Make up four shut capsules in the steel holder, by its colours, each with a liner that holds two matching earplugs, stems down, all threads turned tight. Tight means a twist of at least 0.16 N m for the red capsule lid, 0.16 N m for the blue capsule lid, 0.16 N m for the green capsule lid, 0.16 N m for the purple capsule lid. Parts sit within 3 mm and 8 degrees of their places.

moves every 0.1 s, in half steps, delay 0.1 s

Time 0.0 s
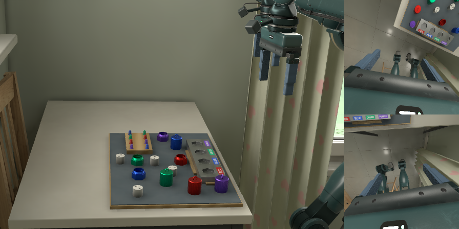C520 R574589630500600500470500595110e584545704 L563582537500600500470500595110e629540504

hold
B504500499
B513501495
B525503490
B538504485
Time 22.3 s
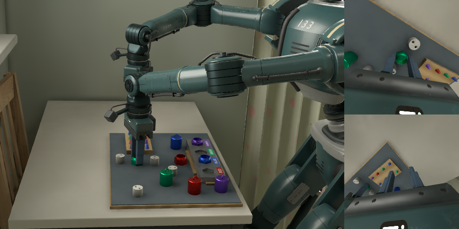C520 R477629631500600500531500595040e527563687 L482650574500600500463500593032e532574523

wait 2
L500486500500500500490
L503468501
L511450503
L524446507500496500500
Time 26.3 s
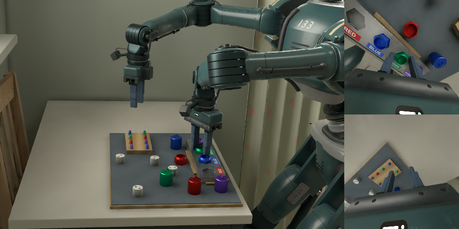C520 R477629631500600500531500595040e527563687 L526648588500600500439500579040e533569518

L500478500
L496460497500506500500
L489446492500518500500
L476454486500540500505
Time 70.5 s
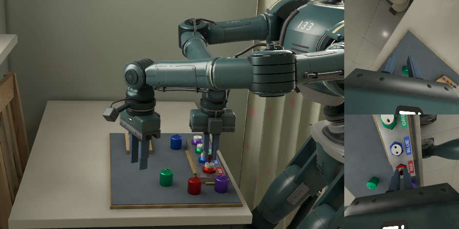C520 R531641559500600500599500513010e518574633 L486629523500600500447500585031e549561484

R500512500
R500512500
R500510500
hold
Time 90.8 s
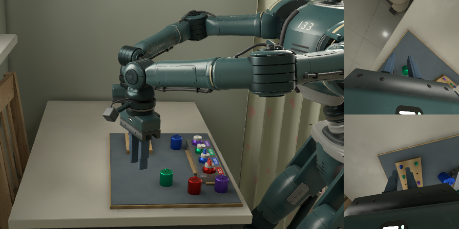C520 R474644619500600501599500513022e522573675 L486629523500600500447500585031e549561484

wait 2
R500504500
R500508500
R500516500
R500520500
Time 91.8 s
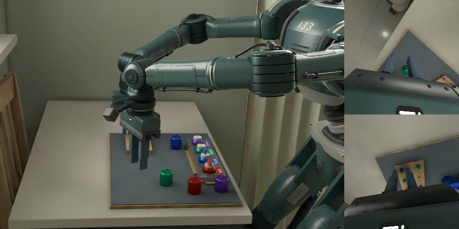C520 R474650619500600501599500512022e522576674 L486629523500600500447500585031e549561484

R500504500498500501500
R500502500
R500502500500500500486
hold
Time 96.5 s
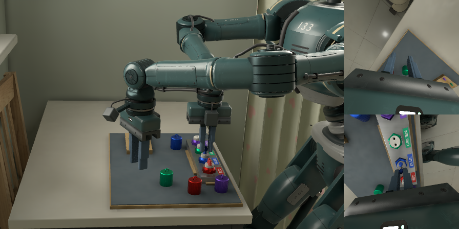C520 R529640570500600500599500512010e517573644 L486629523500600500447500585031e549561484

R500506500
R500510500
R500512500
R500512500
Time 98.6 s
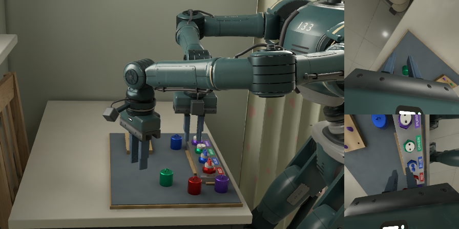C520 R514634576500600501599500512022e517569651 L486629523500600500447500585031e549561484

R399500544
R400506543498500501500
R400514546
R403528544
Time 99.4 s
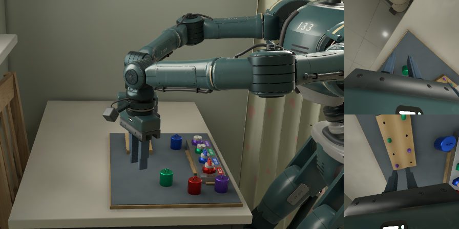C520 R478643593500600500599500512022e518574656 L486630523500600500447500585031e549561484

hold
R498502501
hold
hold
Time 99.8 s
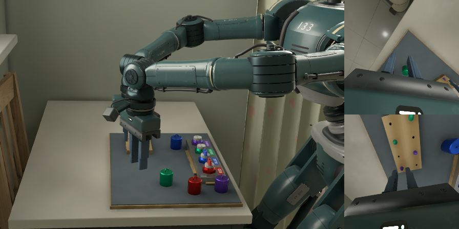C520 R477644593500600500599500512022e518575656 L486629523500600500447500585031e549561484

hold
R500504500
R500508500
R500514500
R502518499
R502522499
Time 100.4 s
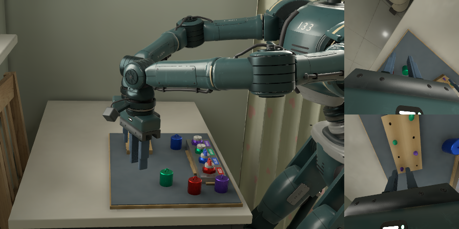C520 R477646593500600500599500512022e518576655 L486629523500600500447500585031e549561484

R502522499
R500518500
R500512500
hold
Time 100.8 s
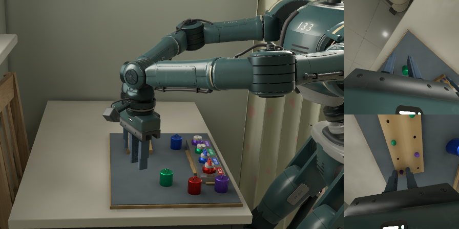C520 R477650593500600500599500512022e518578655 L486629523500600500447500585031e549561484

hold
R500500500500500500486
hold
hold
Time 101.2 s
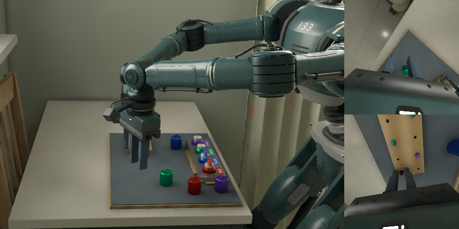C520 R477650593500600500599500512014e518578655 L486629523500600500447500585031e549561484

hold
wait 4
R500486500
R504468500
R518442504
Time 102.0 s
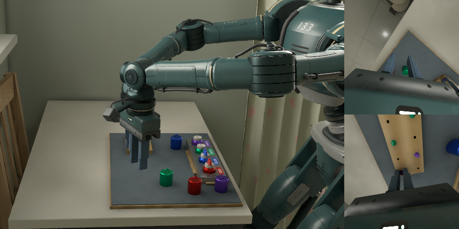C520 R477647593500600500599500512010e518576656 L486630523500600500447500585031e549561484

R537428509e501452538
R563436516e505456550
R585456522
R598478524501500497500
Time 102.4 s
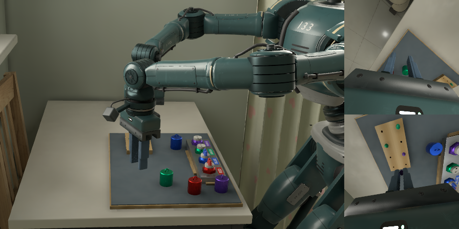C520 R489635596499600500599501512010e519568665 L486629523500600500447500585031e549561484

R599494526
R600500525
R600504525
R595512523
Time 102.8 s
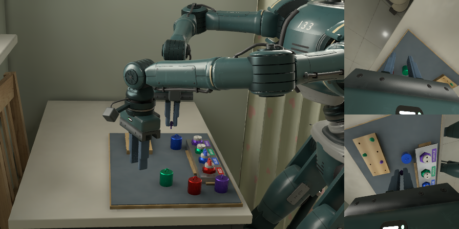C520 R510634601499600500599501512010e522568675 L486630523500600500447500585031e549561484

R587520521
R565522515
R542520509
R518512504
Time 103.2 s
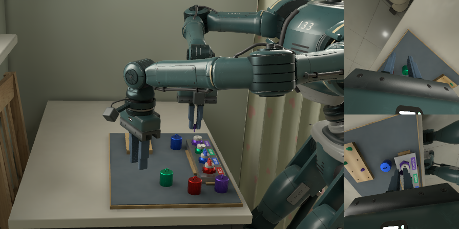C520 R523637605500600500599500512010e523570679 L486629523500600500447500585031e549561484

R505504502
hold
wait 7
R501502502
R501504502
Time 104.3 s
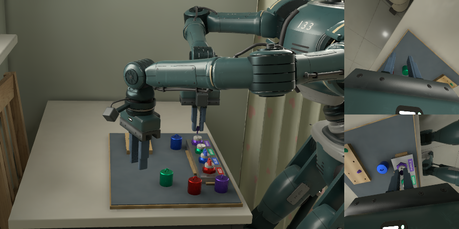C520 R524638605500600500599500512010e524571680 L486629523500600500447500585031e549561484

R501506502
R500506500
R500508500
R500508500
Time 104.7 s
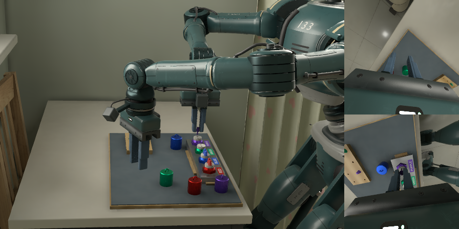C520 R524639605500600500599500512010e524571680 L486629523500600500447500585031e549561484

R501508502
R500506500
R500510500
R500512500
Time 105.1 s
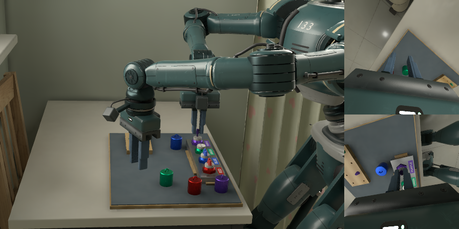C520 R524641605500600500599500512010e524572680 L486629523500600500447500585031e549561484

R500512500
R500508500
hold
hold
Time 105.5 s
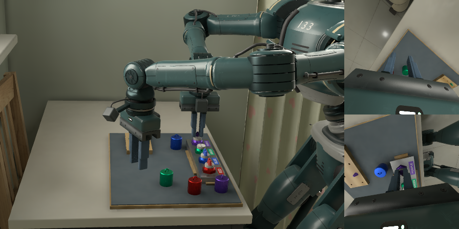C520 R524643605500600500599500512010e524573679 L486629523500600500447500585031e549561484

hold
R500500500500500500507
hold
hold
hold
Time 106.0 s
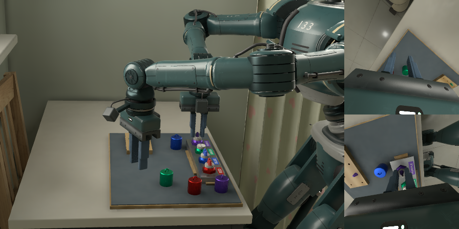C520 R524643605500600500599500512017e524573679 L486629523500600500447500585031e549561484

R500494500
R500480500
R500466500
R499460498
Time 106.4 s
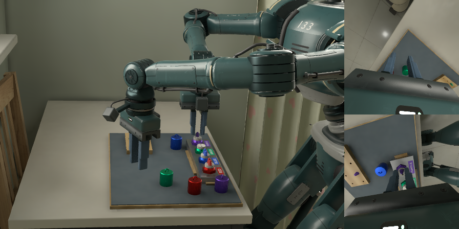C520 R524639605500600500599500512017e524571680 L486629523500600500447500585031e549561484

R490468499500500500505
R471484498e497482495
R448498497
R426502495
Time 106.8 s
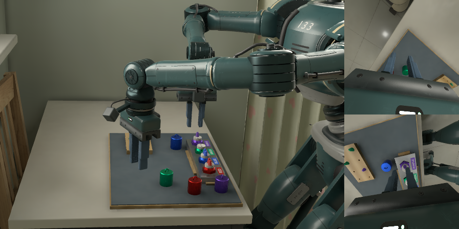C520 R520635605500600500599500512022e524569680 L486630523500600500447500585031e549561484

R409504493
R400508493
R400520493
R406534495
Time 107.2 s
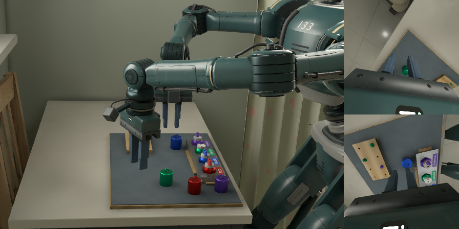C520 R502636604501600500599499512022e522569676 L486629523500600500447500585031e549561484

R425540496
R448532497
R471520498
hold
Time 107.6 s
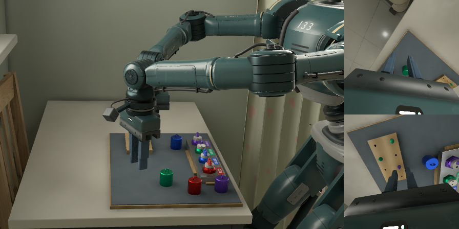C520 R488643603501600500599499512022e520573670 L486629523500600500447500585031e549561484

R497502499
hold
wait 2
R500504500
R500508500
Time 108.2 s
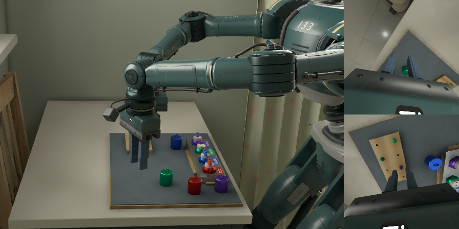C520 R487644603500600500599500512022e520573669 L486629523500600500447500585031e549561484

R500514500
R499518498
R500522500
R500522500
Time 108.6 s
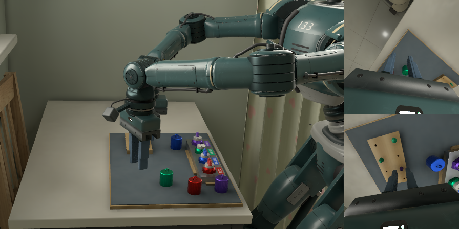C520 R487648603500600500599500512022e520575668 L486629523500600500447500585031e549561484

R500518500
R500512500
hold
hold
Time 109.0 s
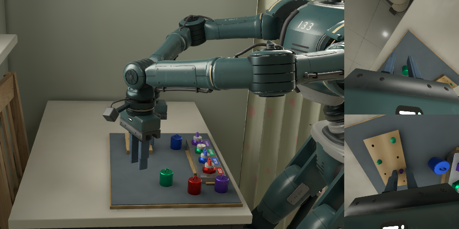C520 R487650603500600500599500512022e520576668 L486629523500600500447500585031e549561484

hold
R500502500500500500486
hold
hold
hold
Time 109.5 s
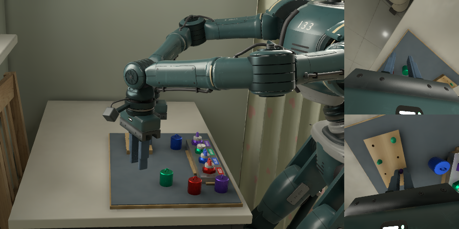C520 R487650603500600500599500512011e520576668 L486629523500600500447500585031e549561484

hold
R500502500500500500497
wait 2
R500488500
R503470501
R512442498
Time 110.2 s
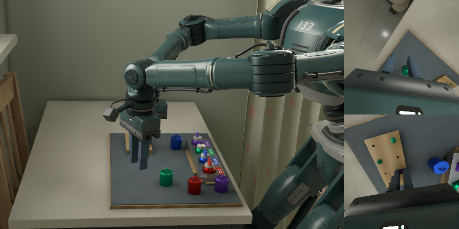C520 R487648603500600500599500512010e520575669 L486630523500600500447500585031e549561484

R529426498
R555434497
R580454497e506472524
R600478495e506482519
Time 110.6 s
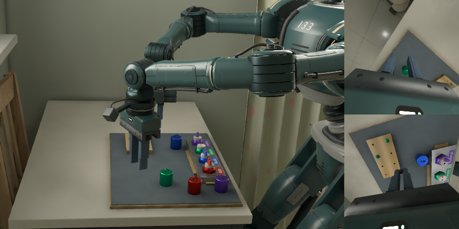C520 R495636602499600500599501512010e521570672 L486629523500600500447500585031e549561484

R607494496501500497500
R605510495
R594520496
R572524497
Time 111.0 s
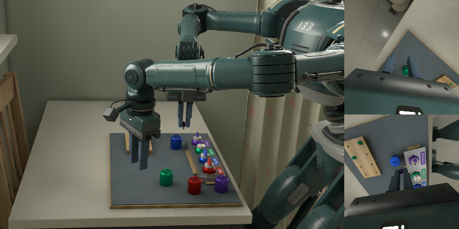C520 R516635601500600500599500512010e522568676 L486629523500600500447500585031e549561484

R546520497
R521510497
hold
R500500500
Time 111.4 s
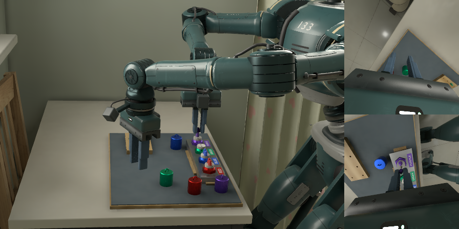C520 R525638601500600500599500512010e522571675 L486629523500600500447500585031e549561484

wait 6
R500502500
R500506500
R501510502
R501510502
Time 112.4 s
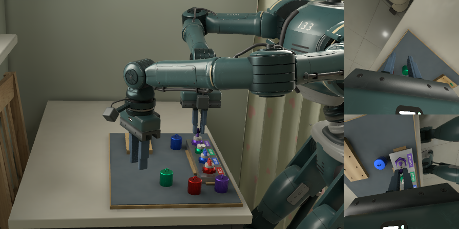C520 R525639601500600500599500512010e522571675 L486629523500600500447500585031e549561484

R500508500
R500506500
R500508500
R500510500
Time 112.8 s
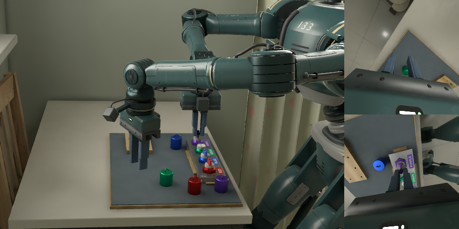C520 R525641601500600500599500512010e522572675 L486629523500600500447500585031e549561484

R500512500
R500512500
R500510500
hold
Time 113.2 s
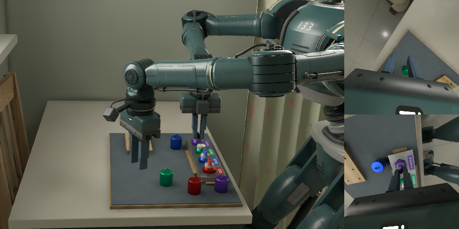C520 R525643601500600500599500512010e522573675 L486629523500600500447500585031e549561484

hold
R500500500
hold
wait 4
R500500500500500500507
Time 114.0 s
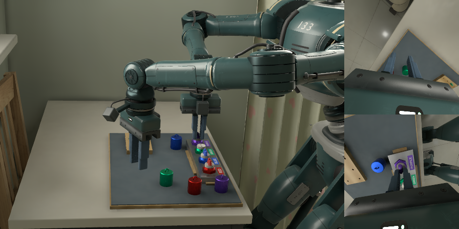C520 R525643601500600500599500512010e522573675 L486629523500600500447500585031e549561484

hold
hold
hold
R500494500
R500480500
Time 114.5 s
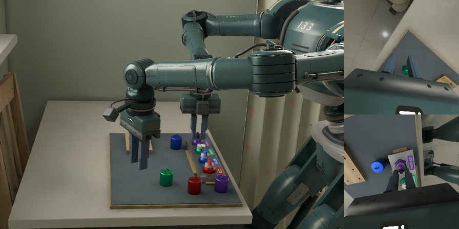C520 R525643601500600500599500512017e522573675 L486629523500600500447500585031e549561484

R498468501
R496462502
R488468507500500500505
R471482514
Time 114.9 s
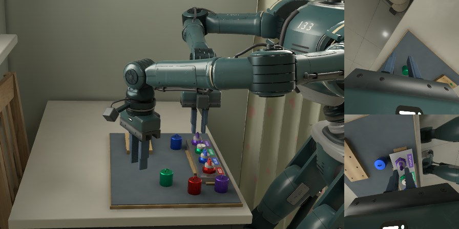C520 R524637601500600500599500512017e522570676 L486629523500600500447500585031e549561484

R452496524
R436502533
R425500539
R420500542
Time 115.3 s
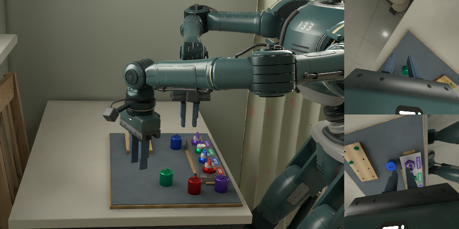C520 R515635606500600500599500512022e524569680 L486629523500600500447500585031e549561484

R419502540
R417508541
R420520542
R425534539
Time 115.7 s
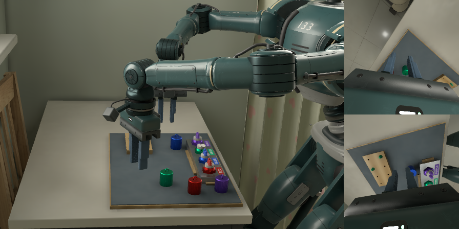C520 R499636614501600500599499513022e526569684 L486629523500600500447500585031e549561484

R439540531
R457532521
R477520513
R489508506
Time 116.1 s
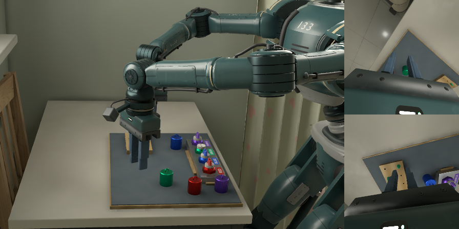C520 R485643621501600500599499512022e526573683 L486630523500600500447500585031e549561484

hold
hold
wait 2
R500502500
R499506498
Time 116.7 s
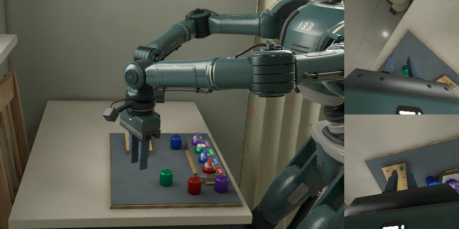C520 R485644622500600500599500512022e526573683 L486629523500600500447500585031e549561484

R500514500
R502520499
R502522499
R500522500
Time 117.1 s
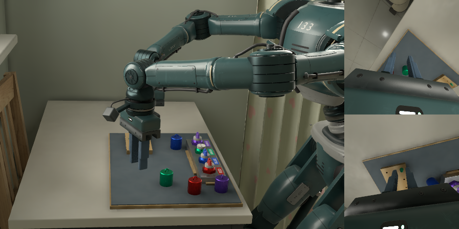C520 R485647621500600500599500513022e526574683 L486629523500600500447500585031e549561484

R500516500
R500512500
hold
hold
